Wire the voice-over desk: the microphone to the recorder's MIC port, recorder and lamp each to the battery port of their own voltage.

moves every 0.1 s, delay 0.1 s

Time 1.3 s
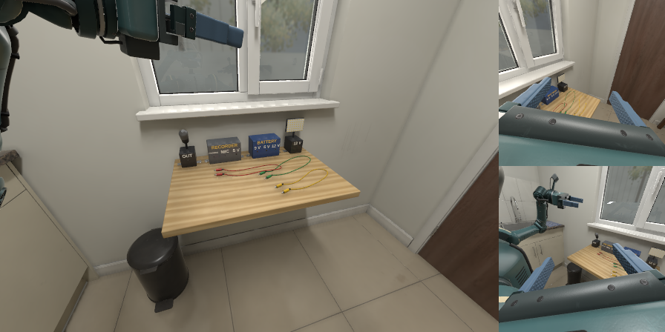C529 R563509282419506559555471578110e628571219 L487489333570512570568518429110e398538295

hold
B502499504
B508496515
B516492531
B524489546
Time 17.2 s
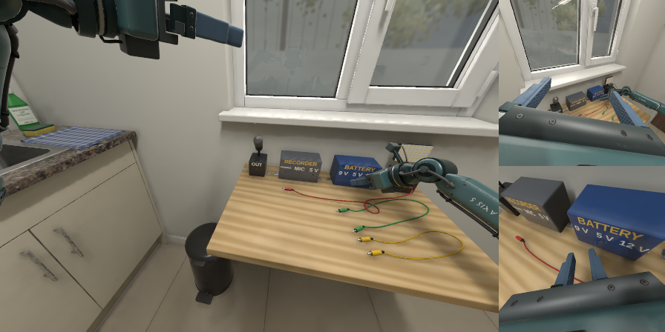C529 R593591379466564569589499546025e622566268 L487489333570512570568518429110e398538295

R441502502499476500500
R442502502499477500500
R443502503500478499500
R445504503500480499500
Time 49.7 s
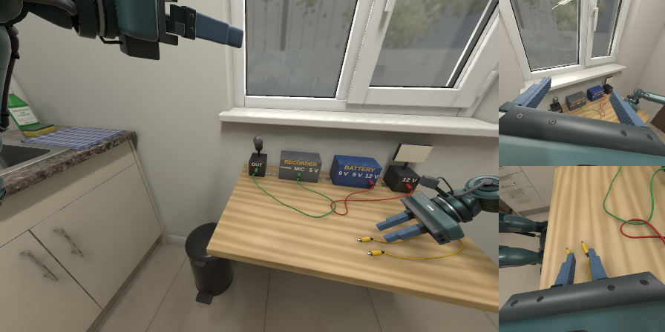C529 R587597326427567508510500599025e633549248 L487489333570512570568518429110e398538295

hold
hold
R499501501
R495504503
R491508505
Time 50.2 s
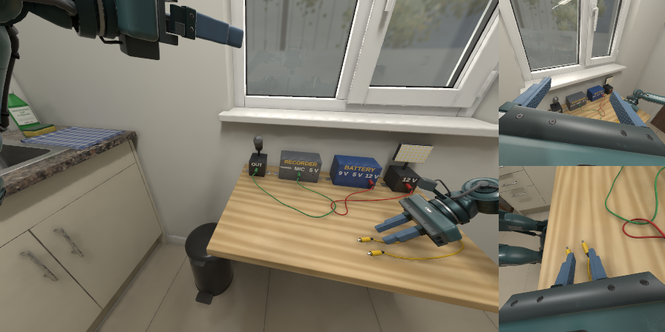C529 R586597326426567508510500599025e632549248 L487489333570512570568518429110e398538295

R488513507499501500500
R488516507
R491514505
R495510502
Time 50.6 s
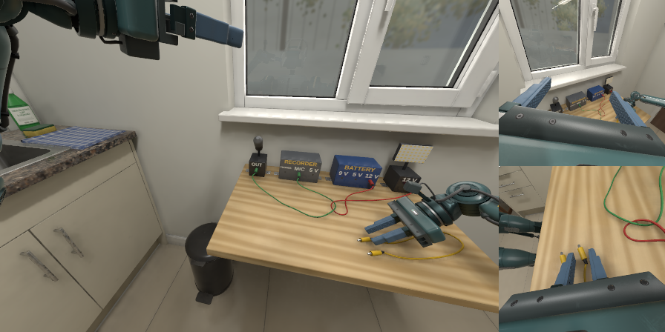C529 R582602329427567508511501599025e632551251 L487489333570512570568518429110e398538295

hold
hold
R500502500
R500502499500500500475
hold
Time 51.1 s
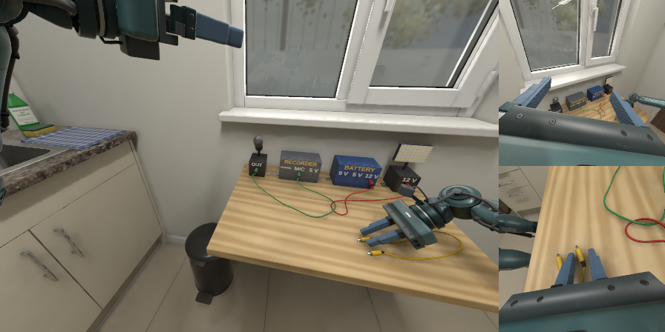C529 R581604329426567508511500599025e631552252 L487489333570512570568518429110e398538295

hold
hold
hold
R500502500
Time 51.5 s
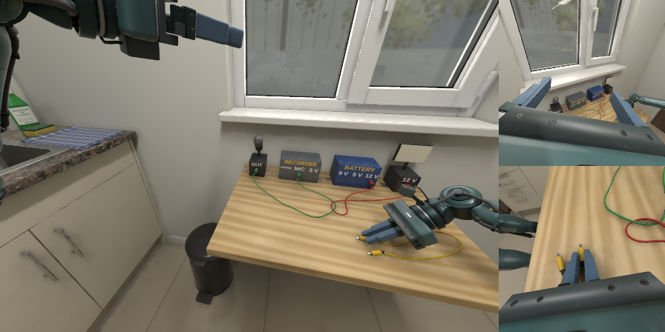C529 R581604329426567508511500599010e631552252 L487489333570512570568518429110e398538295

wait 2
R500493501
R501484503500502499500
R504480512500511499500
R507484522500520500500
R509490528500525501500
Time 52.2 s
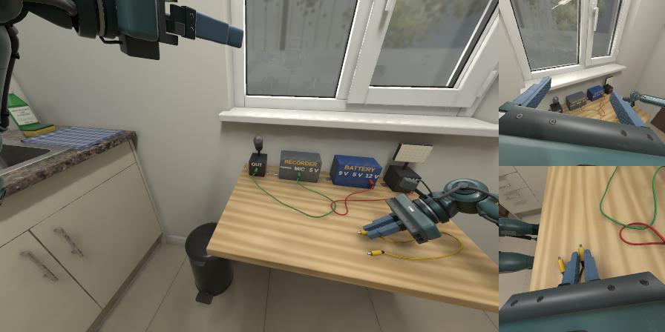C529 R581599331428568513518500598010e632551251 L487489333570512570568518429110e398538295

R509495530500527500500
R510498530500528500500
R511499528500529500500
R512499527500529499500
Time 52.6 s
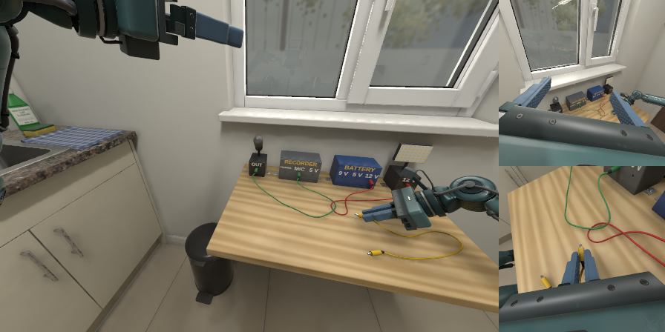C529 R585596344437567539553500585010e632549249 L487489333570512570568518429110e398538295

R511499526500528499500
R511499525499528500500e500496506
R512500525499529500500e498498509
R513498525500529500500
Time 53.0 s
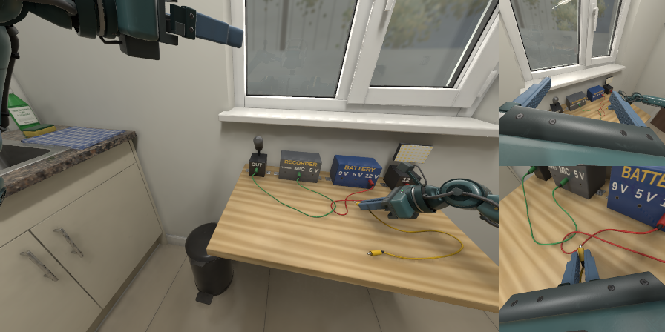C529 R591595356462568563586500551010e632548251 L487489333570512570568518429110e398538295

R513499524500529500500
R514498525500529500500
R515498526500529500500
R515498526501528500500
